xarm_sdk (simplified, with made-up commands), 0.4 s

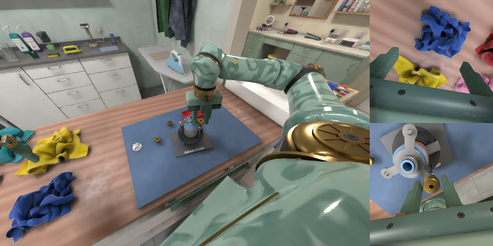R 350 -312 182, 0 -1 -100, -54 -84 1, 34. L 525 222 206, 0 0 -100, 0 100 0, 110. Base. Head -40 46. Camera 132 -51 516, 54 -44 -72, -64 -77 0
right.set_servo_cartesian([350.5, -311.8, 182.0, 179.7, -0.1, -32.8])
right.set_gripper_position(266)
left.set_servo_cartesian([525.1, 222.1, 206.3, -180.0, 0.0, -179.9])
left.set_gripper_position(850)
base.move(0.0, 0.0, 0.0)
head.move(-39.6, 45.8)

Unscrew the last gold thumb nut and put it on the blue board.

right.set_servo_cartesian([350.6, -312.1, 182.8, 179.8, -0.1, -83.5])
left.set_servo_cartesian([525.2, 222.1, 206.3, -180.0, 0.0, -179.9])
